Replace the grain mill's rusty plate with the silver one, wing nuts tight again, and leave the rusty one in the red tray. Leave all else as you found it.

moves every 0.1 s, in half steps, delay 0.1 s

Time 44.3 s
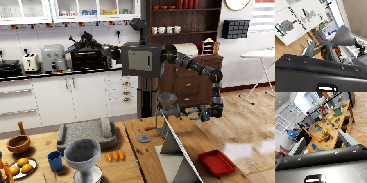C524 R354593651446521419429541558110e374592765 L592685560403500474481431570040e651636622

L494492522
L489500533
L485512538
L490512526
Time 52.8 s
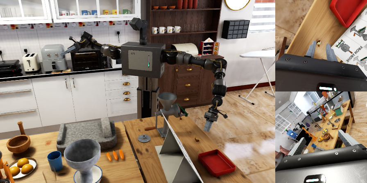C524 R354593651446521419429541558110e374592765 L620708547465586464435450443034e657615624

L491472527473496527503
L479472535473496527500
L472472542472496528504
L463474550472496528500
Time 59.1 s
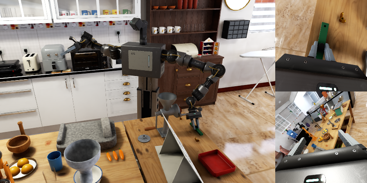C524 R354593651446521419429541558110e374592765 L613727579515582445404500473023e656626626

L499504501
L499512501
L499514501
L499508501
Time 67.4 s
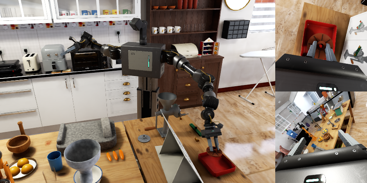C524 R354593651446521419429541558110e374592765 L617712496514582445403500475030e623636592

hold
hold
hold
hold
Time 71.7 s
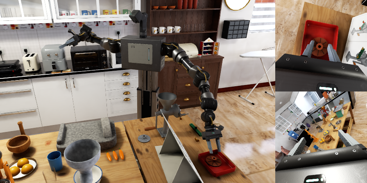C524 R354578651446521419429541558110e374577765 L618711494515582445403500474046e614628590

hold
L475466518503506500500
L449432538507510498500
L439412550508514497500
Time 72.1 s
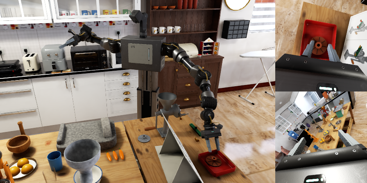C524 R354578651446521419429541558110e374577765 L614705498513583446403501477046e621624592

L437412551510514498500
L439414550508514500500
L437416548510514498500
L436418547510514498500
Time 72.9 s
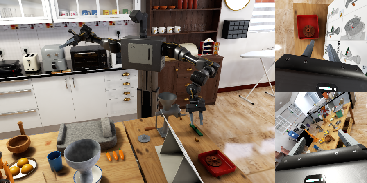C524 R354578651446521419429541558110e374577765 L588672518506588454400505497046e627608591

L419434542513510495500e456426460
Re500500500 L413444540514508494500e443414456
L407448540515508492500e429400457
L406452539517506491500e416396459
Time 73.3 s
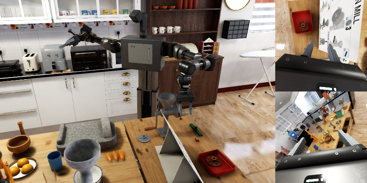C524 R354578651446521419429541558110e374577765 L571660526507592461400509504046e617592583

L403456539517504491500e403404464
L400462536517504491500e392412470
L398464535517504491500e383416477
L401472535517504491500e382422487
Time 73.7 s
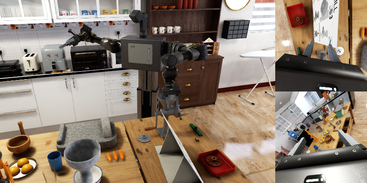C524 R354578651446521419429541558110e374577765 L551652534512595470401515508046e596574577

L404478534515506492500e382428496
L414496533515506495500e397450501
L422510529514508496500
L433532526513510498500
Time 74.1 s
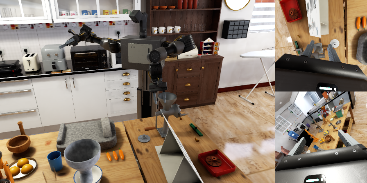C524 R354578651446521419429541558110e374577765 L535650540515597479403518513046e579564577

L443548524513512501500
L454568521513512504500
L460582520512512505500
L466598520510514507500
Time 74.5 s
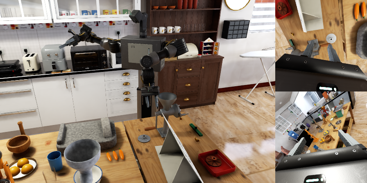C524 R354578651446521419429541558110e374577765 L524661545513598486404516523046e567569576

L470604518509516508500
L474610520509516508500
L474612520509516508500
L475610518509516508500
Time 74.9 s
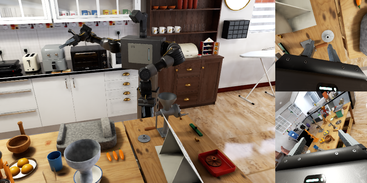C524 R354578651446521419429541558110e374577765 L517685549507599493407509535046e562587573

L475610518509516508500
L475608518509514508500e478574507
L477604517509512508500e475572510
L485592511505508507500e478566510
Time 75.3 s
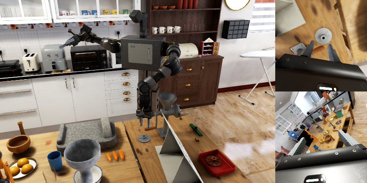C524 R354578651446521419429541558110e374577765 L512707553502600499410502544046e557603574

L493578505502504504500e482556511
L499546501
L500518500
hold
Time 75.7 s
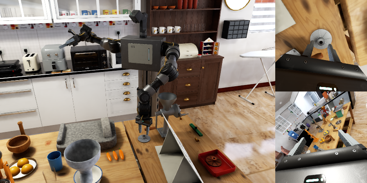C524 R354578651446521419429541558110e374577765 L511718553500600500411500546046e554610576

hold
hold
L500518500500502500500
L499534501
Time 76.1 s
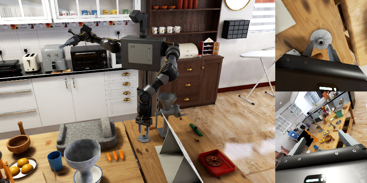C524 R354578651446521419429541558110e374577765 L511719553500600500411500546046e554611576

L499540501
L497534500
L499532501
L501526501
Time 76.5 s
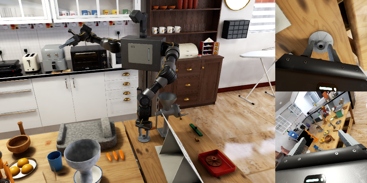C524 R354578651446521419429541558110e374577765 L511726553500600500412500547046e551617578

L501516501
hold
hold
L500500500500500500460
L500500500500500500460
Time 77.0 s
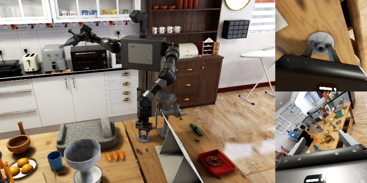C524 R354578651446521419429541558110e374577765 L511728554500600500412500547046e551619579

L500500500500500500460
L500500500500500500466
hold
hold
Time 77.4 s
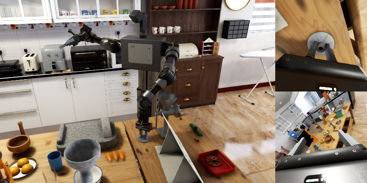C524 R354578651446521419429541558110e374577765 L511728553500600500412500547029e551619579

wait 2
L495488487
L489474476
L484460464
L484448464
L486428468499498501500
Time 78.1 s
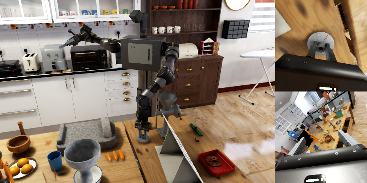C524 R354578651446521419429541558110e374577765 L508723548500600500412500547029e547615579

L487408472500498506500
L490398469501494514500
L487392464501492520500
L487392458501490523500
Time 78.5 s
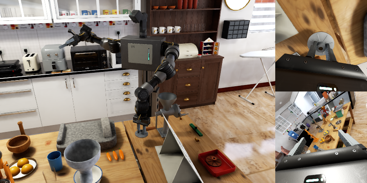C524 R354578651446521419429541558110e374577765 L506708543496600500411496545029e551606576

L485390457503490524500
L487392458503490524500
L484388458501490523500
L485388460501488523500
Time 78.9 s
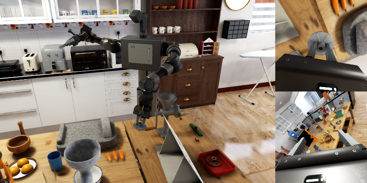C524 R354578651446521419429541558110e374577765 L503687535479598501410481539029e560594573

L491392462501490525500
L501400469501490525500
L512408475501490525500
L525420487503490524500e575472503
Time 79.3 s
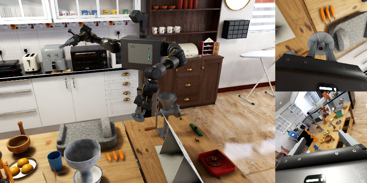C524 R354578651446521419429541558110e374577765 L501663526462592499412464531029e571584573

L539426495503490524500e591480507
L553438510503492524500e610490513
L567446518503492527500e626500522
L582458529504492528500
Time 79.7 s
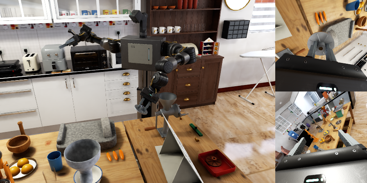C524 R354578651446521419429541558110e374577765 L509649526447585498418449525029e592581575

L591468537503492527500
L598472543503492527500
L600472545504492525500
L603474545506492527500
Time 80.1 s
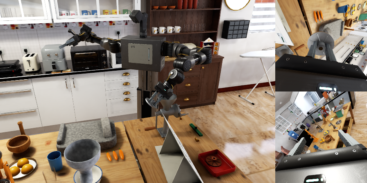C524 R354578651446521419429541558110e374577765 L525643532434575496426436519029e613585582

L600474545504492528500
L600474545503492527500
L601474543504492525500
L601472543504492525500
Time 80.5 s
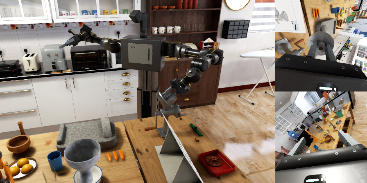C524 R354578651446521419429541558110e374577765 L548638541420560493439421513029e642591603

L600476545503492527500
L597480545503492527500
L590490544504494525500
L577504543503494524500
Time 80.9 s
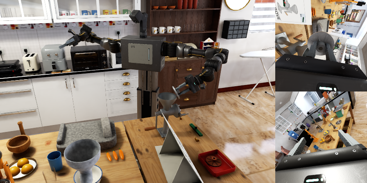C524 R354578651446521419429541558110e374577765 L566634549412547490452413508029e653593617

L569518543503492524500
L556534545501492523500
L546546547502492521500
L535566548501492520500
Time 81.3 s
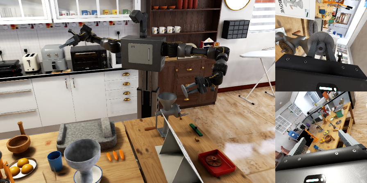C524 R354578651446521419429541558110e374577765 L582638558406531485468405504029e661594635

L526578548501492520500
L516588547499494518500
L512594546499494518500
L511598548499492518500
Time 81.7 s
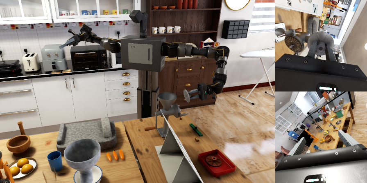C524 R354578651446521419429541558110e374577765 L587655568404519481480402502029e661597634

L511596548501492517500
L511596548501494517500
L508594548499494518500
L498578541498494517500
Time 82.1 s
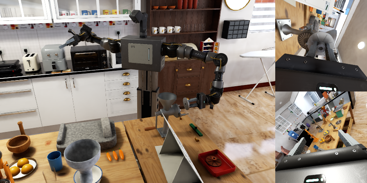C524 R354578651446521419429541558110e374577765 L590675578403508477492400500029e654613623

L486562528498494514500e466598499
L471534509e482554505
L460512496e494518500
L469498493e500498497
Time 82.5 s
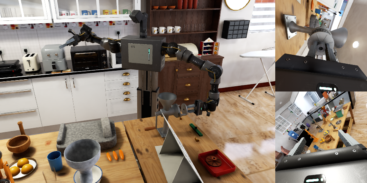C524 R354578651446521419429541558110e374577765 L588686583404501474499400500029e649626623

L486496495501500501500
hold
hold
L501496501499500501500
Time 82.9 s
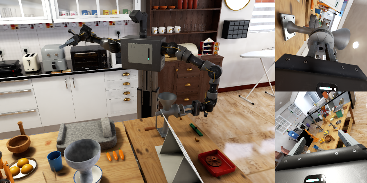C524 R354578651446521419429541558110e374577765 L584686582404501473499400500029e649626623

L499496501
hold
L496496499500500503500
L496494499
